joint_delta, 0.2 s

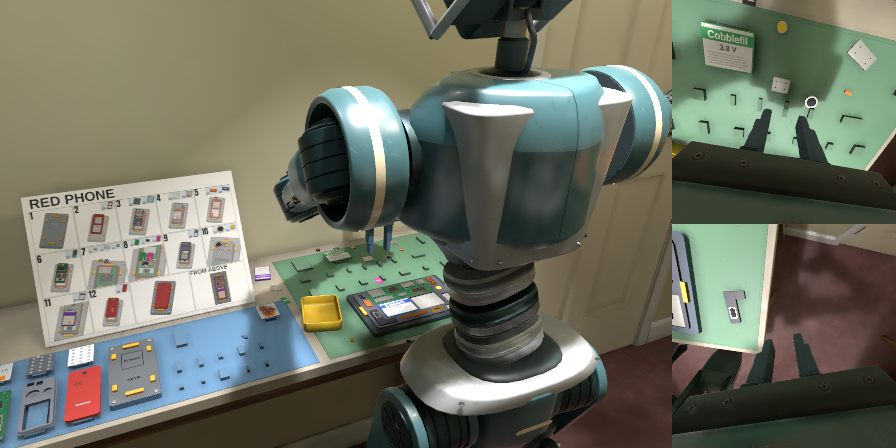R joints 84 79 -122 133 -119 64 37, 269 -308 81, 0 0 -100, 40 -92 0, 27. L joints 59 -3 -76 59 57 -86 57, 482 -53 52, -1 0 -100, -3 -100 0, 34. Torso joints 474. Base. Camera -518 461 656, 84 -34 -44, -37 -93 0

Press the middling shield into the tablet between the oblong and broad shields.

L510484509418502529441500 B500500500
